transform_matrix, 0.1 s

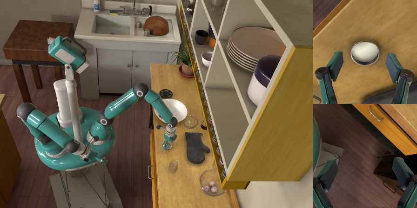R 356 62 179, 5 64 -77, 91 29 29, 96. L 320 551 29, 0 1 -100, -44 90 1, 77. Camera 1314 -213 1585, -61 39 -69, 45 89 10
right matrix: -0.408 0.912 0.047 0.356 0.712 0.286 0.641 0.062 0.572 0.295 -0.766 0.179; gripper: 0.096
left matrix: -0.899 -0.438 0.002 0.320 -0.438 0.899 0.012 0.551 -0.007 0.010 -1.000 0.029; gripper: 0.077

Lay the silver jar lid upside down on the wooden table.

right matrix: -0.408 0.912 0.047 0.356 0.712 0.285 0.641 0.062 0.572 0.295 -0.766 0.179
left matrix: -0.927 -0.374 -0.020 0.320 -0.374 0.926 0.057 0.550 -0.002 0.060 -0.998 0.056; gripper: 0.096
